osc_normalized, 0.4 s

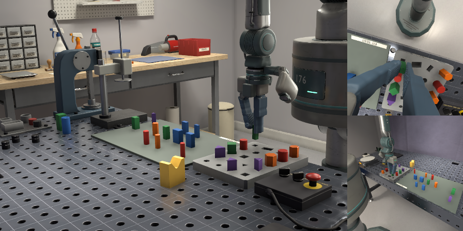R 407 70 77, 0 0 -100, -22 98 0, 12. Base. Camera 1147 1090 425, -41 -88 -24, -90 43 -4

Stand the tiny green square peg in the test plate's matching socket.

[-0.001, -0.002, -0.036, 0.000, 0.008, -0.001, 0.99, 0.000, 0.000, 0.000]
